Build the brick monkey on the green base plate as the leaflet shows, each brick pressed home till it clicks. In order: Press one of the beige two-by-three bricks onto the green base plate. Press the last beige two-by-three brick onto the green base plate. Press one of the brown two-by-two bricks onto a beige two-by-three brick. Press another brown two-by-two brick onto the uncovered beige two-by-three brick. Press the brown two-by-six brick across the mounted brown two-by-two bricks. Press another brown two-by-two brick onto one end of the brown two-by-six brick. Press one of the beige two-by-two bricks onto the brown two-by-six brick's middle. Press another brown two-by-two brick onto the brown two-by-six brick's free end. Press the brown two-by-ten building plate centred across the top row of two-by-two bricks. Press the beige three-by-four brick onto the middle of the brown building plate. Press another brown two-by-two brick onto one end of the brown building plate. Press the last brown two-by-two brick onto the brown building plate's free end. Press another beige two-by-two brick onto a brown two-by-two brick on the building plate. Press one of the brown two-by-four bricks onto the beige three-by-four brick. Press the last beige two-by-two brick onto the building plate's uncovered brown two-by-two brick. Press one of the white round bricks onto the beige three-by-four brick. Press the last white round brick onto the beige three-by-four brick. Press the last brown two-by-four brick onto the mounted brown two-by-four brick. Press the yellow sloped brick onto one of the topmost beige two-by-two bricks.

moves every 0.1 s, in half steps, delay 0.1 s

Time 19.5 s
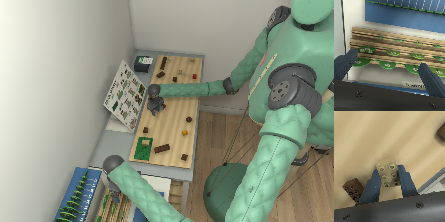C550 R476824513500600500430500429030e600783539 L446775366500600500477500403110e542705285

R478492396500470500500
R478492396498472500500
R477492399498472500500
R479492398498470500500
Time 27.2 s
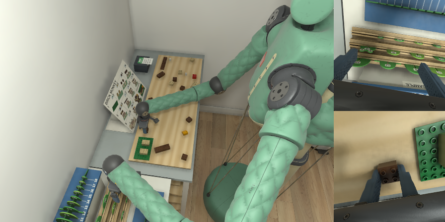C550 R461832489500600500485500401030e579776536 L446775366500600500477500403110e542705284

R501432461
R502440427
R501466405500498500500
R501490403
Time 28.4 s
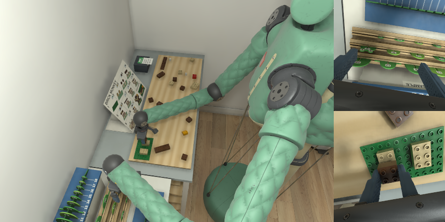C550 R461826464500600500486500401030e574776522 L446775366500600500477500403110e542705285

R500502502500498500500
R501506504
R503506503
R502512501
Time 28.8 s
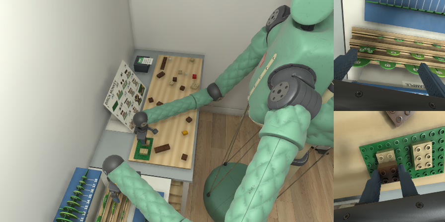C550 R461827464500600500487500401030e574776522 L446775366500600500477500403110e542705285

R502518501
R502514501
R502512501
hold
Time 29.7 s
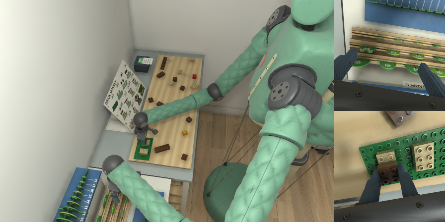C550 R461828464500600500487500401036e574776521 L445775366500600500477500403110e542705285

hold
R504490501e485492500
R506468500500502500500
R510444498500504502506
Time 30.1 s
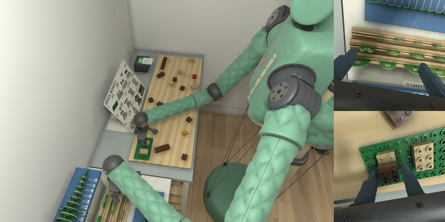C550 R461826464500600500486500401041e574776523 L446775366500600500477500403110e542705284

R535436485500506500500
R568444475500508500500
R592464465500510500500
R602486462500510500500
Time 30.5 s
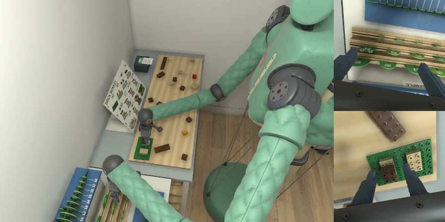C550 R473815459499600500481500402047e582780522 L446775366500600500477500403110e542705284

R603502460500510500500
R607506459500510498500e567526481
R602506462500512498500e564522482
R604508462500512500500
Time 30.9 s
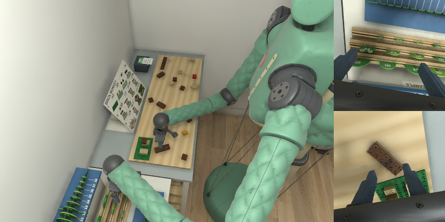C550 R494816451500600500473500404047e598785519 L446775366500600500477500403110e542705285

R607508459500510500500
R601508460500510500500
R596520464500510500500
R583536469500510500500
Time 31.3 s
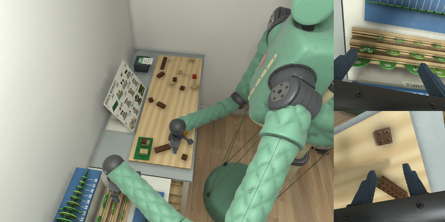C550 R515819442499600500466500406047e616789515 L446775366500600500477500403110e541705285

R553544481500508498500
R527542491500506498500e513500493
R508526500
hold
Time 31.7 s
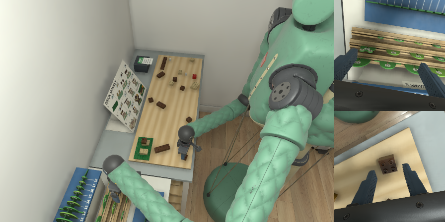C550 R522827439500600500462500408047e623790514 L446775366500600500477500403110e541705285

hold
R502498500
R502500500
R502512501500498500500
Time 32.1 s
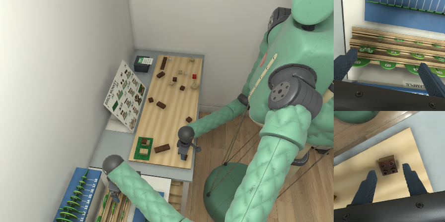C550 R522827439500600500462500408047e623790514 L446775366500600500477500403110e541705285

R503526503500494500500
R503532503500494500500
R503526503500496502500
R503514503
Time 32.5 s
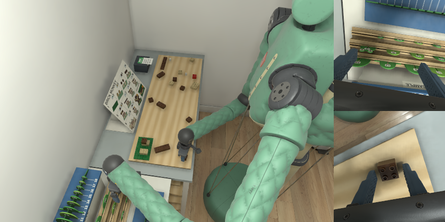C550 R522833439500600500465500406047e623790516 L446775366500600500477500403110e541705285

R502504501500498500500
hold
R502496500500500500460
R502496501500500500460
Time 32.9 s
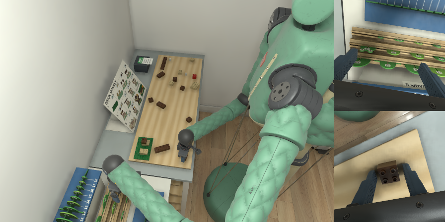C550 R522834439500600500466500406047e623790516 L446775366500600500477500403110e541705285

R502498501498500500460
R502498501498500500460
R502498501500500500490
R502498501500500500490
R500494502500500500490
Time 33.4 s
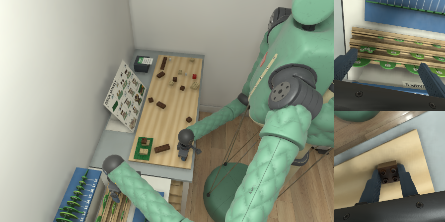C550 R522834439500600500466500406030e623790516 L446775366500600500477500403110e541705285

R494470501
R482444502500498502500
R451434508500494500500
R418442512500492500500
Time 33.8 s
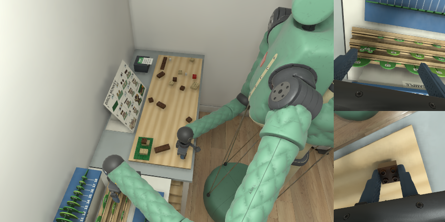C550 R518826440500600500467500405030e618789515 L446775366500600500477500403110e541705285

R397454515500490500500e393482492
R391466517500488500500e389478495
R385472518500488500500e389472493
R390478515498490500500e394468489
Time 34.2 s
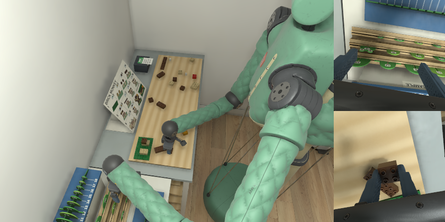C550 R494818443501600500475500403030e597785514 L445775366500600500477500403110e541705285

R390482515500490502500
R389486517500490502500
R391492517500490502500
R397500517499490502500
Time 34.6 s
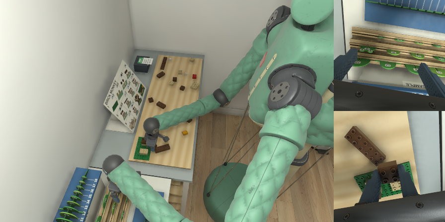C550 R471816447500600501482501402030e578778513 L446775366500600500477500403110e542705285

R422508511498490500500
R451514508
R481516505500498502500
R497514503
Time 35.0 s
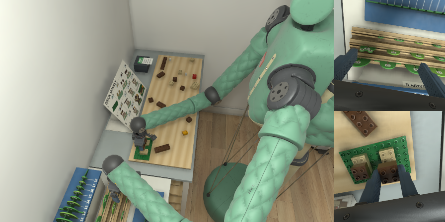C550 R459819448500600500487500401030e569773512 L446775366500600500477500403110e542705285

hold
R502500501
hold
hold
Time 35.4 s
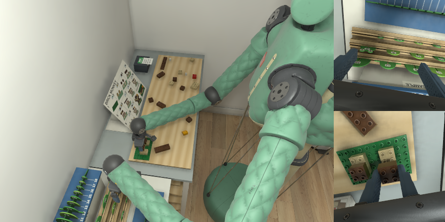C550 R459821448500600500487500401030e569774512 L446775366500600500477500403110e542705285

R500514502
R500528502
R502526501
R502516501
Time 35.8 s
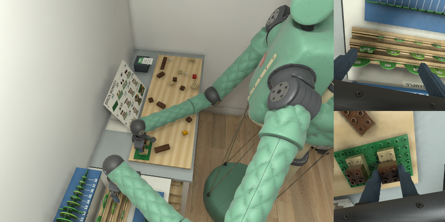C550 R458825448500600500487500401030e569774511 L446775366500600500477500403110e542705285

R502508501
R502508501
R502512501
R502518501
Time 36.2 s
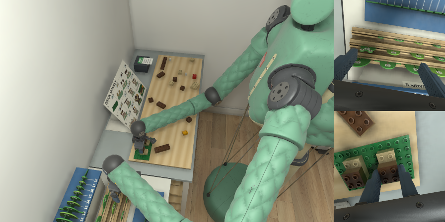C550 R458827448500600500487500401030e569774511 L446775366500600500477500403110e542705285

R502520501
hold
hold
hold
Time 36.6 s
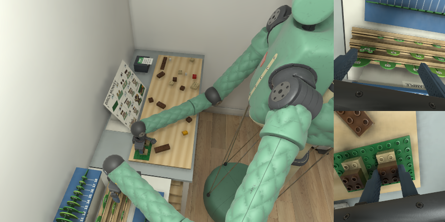C550 R458828448500600500487500401030e569774511 L446775366500600500477500403110e541705285

R502504501
R504500501500500500511
R504498501
hold
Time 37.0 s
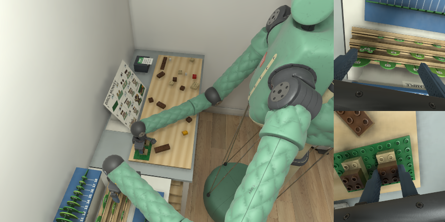C550 R458828448500600500487500401033e569774511 L445775366500600500477500403110e542705285

hold
R502490501
R502468501500498500500
R507444502500494500506
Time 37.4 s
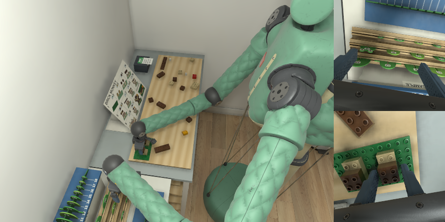C550 R459826448500600500487500401041e569774511 L446775366500600500477500403110e542705285

R522422505500484500500e487492522
R542414510500476500500
R570434518500474500500
R594464522500472498500
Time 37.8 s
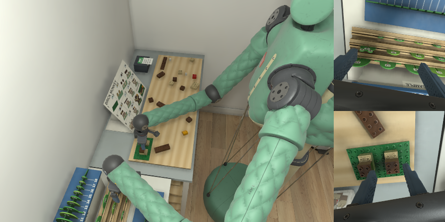C550 R466811450499600500501500400047e572775519 L446775366500600500477500403110e542705285

R605498525500470498500
R598524523500472500500
R577556518500472500500
R550576512500474498500
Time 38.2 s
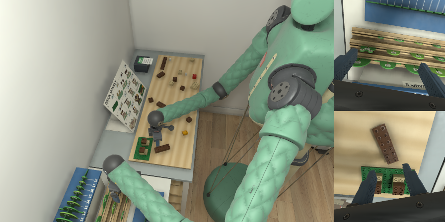C550 R485815454499600500522500402047e585780530 L446775366500600500477500403110e542705285

R524572506500480498500
R511554501500486500500
R502526501500492500500
R502506501
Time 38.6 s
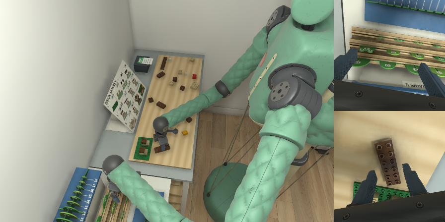C550 R488827455500600500533500406047e588780533 L445775366500600500477500403110e542705285

hold
hold
hold
R502514501
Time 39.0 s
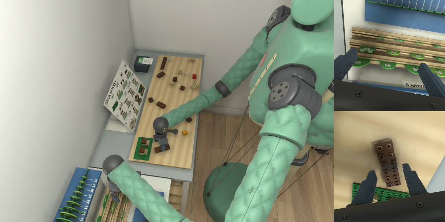C550 R488827455500600500533500406047e588780533 L446775366500600500477500403110e542705285

R502528501500502500500
R504534501
R502526501
R502516501
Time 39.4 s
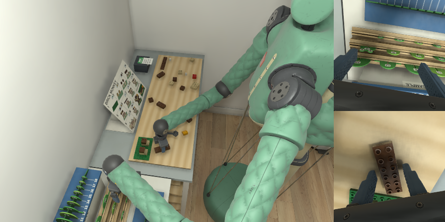C550 R489834455500600500532500405047e589781532 L446775366500600500477500403110e542705285

hold
hold
R502496501500502500460
R502496501500502500460
R502496501500500500460
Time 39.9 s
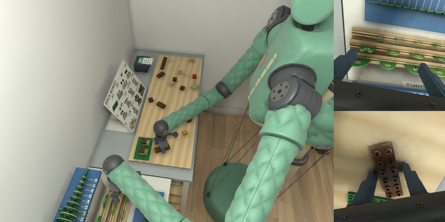C550 R489834455500600500531500405038e589781532 L446775366500600500477500403110e542705285

R502498501500500500469
R502494501
R502470500499498502500
R500446500499494502500
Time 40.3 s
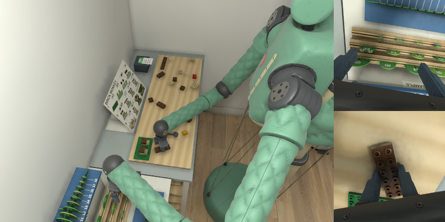C550 R489832455500600500532500405030e589781532 L446775366500600500477500403110e542705285

R496440501500482500500
R493450504501470498500e451478520
R484458504500462500500
R478462503500462500500
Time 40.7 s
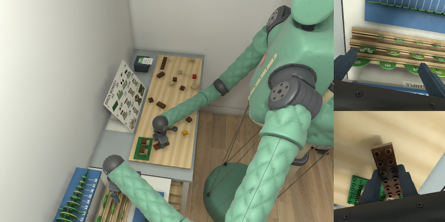C550 R487822455500600500549500413030e583777537 L446775366500600500477500403110e542705285

R471468501500462500500
R466474502500462500500
R462480503498460500500
R460486504500462500500
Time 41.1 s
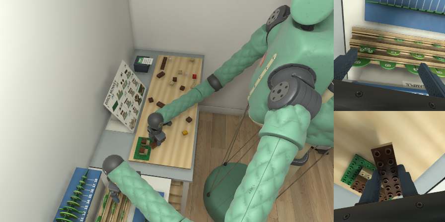C550 R479817455500600500571500430030e573772541 L446775366500600500477500403110e542705285

R460492504500462500500
R460494504500462500500
R460496504498462500500
R460498504500462500500
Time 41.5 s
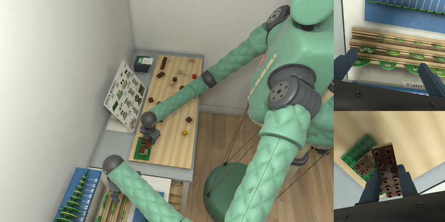C550 R470816456500600500588500452030e563766542 L446775366500600500477500403110e542705284

R460500504500462500500
R459502502500462500500
R466508502498464500500
R474512502499468502500
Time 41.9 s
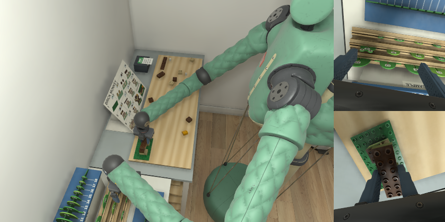C550 R462817456500600500597500478030e555760542 L446775366500600500477500403110e542705284

R486516503500480502500
R496512501
R502506501
hold
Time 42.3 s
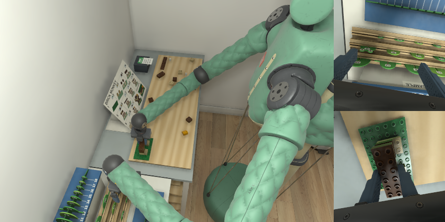C550 R459821456500600500599500487030e553759542 L446775366500600500477500403110e542705284

hold
hold
R502500500
R504504499
R504506499
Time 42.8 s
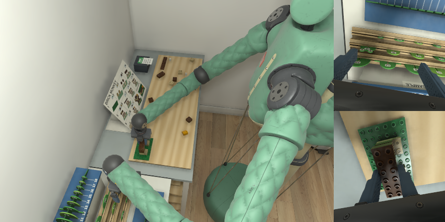C550 R459821456500600500599500486030e553759542 L446775366500600500477500403110e542705284

R502506501
R502514501
R502524501
R502526501
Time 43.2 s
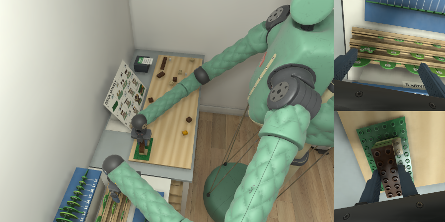C550 R460822456500600500599500486030e554759541 L446775366500600500477500403110e542705284

hold
hold
R502510501
R502500501500500500511
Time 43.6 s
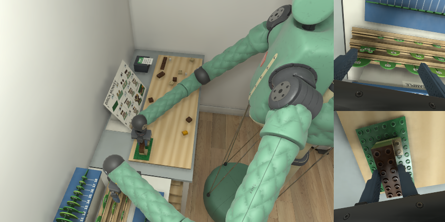C550 R460823456500600500599500486031e553759541 L446775366500600500477500403110e541705285

R502498501
hold
hold
R505488503500502500500
